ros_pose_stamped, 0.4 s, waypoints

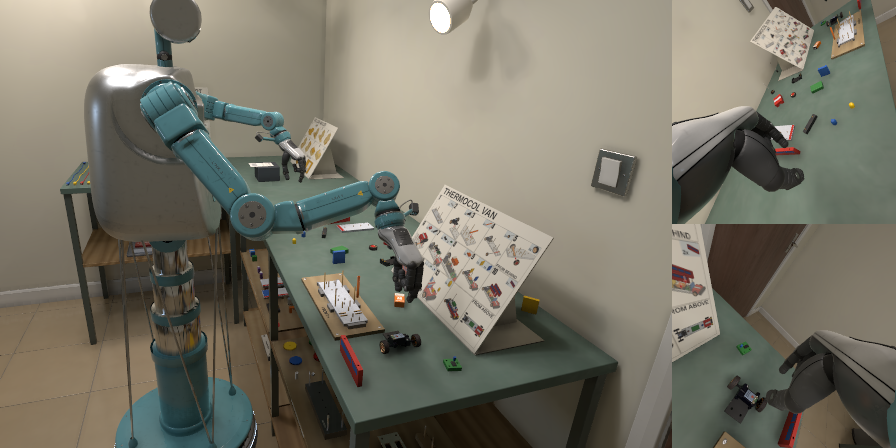R 481 -555 141, 0 0 -100, 5 -100 0, 18, tips 15 23 124, 15 70 125, 6 43 75. L 441 271 178, 0 0 -100, -70 71 0, 24, tips 15 -19 124, 15 -74 126, 6 -44 74. Base. Camera 57 -1299 600, 31 88 -35, 95 -32 4
right_pose: {position: {x: 0.4808, y: -0.5552, z: 0.1408}, orientation: {x: -1.000, y: -0.024, z: 0.001, w: 0.002}}
right_gripper: {position: 0.0181}
right_thumb: {thumb_x: 0.0150, thumb_y: 0.0235, thumb_z: 0.1242}
right_index: {index_x: 0.0152, index_y: 0.0697, index_z: 0.1250}
right_middle: {middle_x: 0.0061, middle_y: 0.0435, middle_z: 0.0745}
left_pose: {position: {x: 0.4412, y: 0.2710, z: 0.1778}, orientation: {x: 0.378, y: -0.926, z: -0.001, w: 0.001}}
left_gripper: {position: 0.0245}
left_thumb: {thumb_x: 0.0155, thumb_y: -0.0193, thumb_z: 0.1241}
left_index: {index_x: 0.0155, index_y: -0.0740, index_z: 0.1256}
left_middle: {middle_x: 0.0062, middle_y: -0.0436, middle_z: 0.0740}
base: {forward: 0.0000, left: 0.0000, turn_left: 0.000}

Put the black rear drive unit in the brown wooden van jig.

right_pose: {position: {x: 0.4797, y: -0.5558, z: 0.0652}, orientation: {x: -1.000, y: -0.024, z: 0.001, w: 0.001}}
right_gripper: {position: 0.0182}
right_thumb: {thumb_x: 0.0148, thumb_y: 0.0235, thumb_z: 0.1242}
right_index: {index_x: 0.0150, index_y: 0.0700, index_z: 0.1251}
right_middle: {middle_x: 0.0060, middle_y: 0.0435, middle_z: 0.0747}
left_pose: {position: {x: 0.4408, y: 0.2712, z: 0.1119}, orientation: {x: 0.378, y: -0.926, z: -0.001, w: 0.001}}
left_gripper: {position: 0.0249}
left_thumb: {thumb_x: 0.0154, thumb_y: -0.0193, thumb_z: 0.1241}
left_index: {index_x: 0.0154, index_y: -0.0742, index_z: 0.1256}
left_middle: {middle_x: 0.0062, middle_y: -0.0429, middle_z: 0.0742}
